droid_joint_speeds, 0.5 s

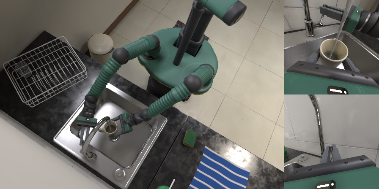R joints 12 57 0 76 130 53 -155, 816 -189 131, 89 45 -4, 45 -88 16, 12. L joints -6 44 20 94 119 13 -146, 657 -126 41, 57 -58 -57, -71 -70 0, 77. Torso joints 490. Base. Camera 887 125 1351, -37 -15 -92, -52 85 8

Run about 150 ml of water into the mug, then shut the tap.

[0.00, 0.00, 0.00, 0.00, 0.00, 0.00, 0.00, 1.00, 0.00, 0.00, 0.00, 0.00, 0.00, 0.00, 0.00, 0.39, 0.000, 0.000, 0.000, 0.000]
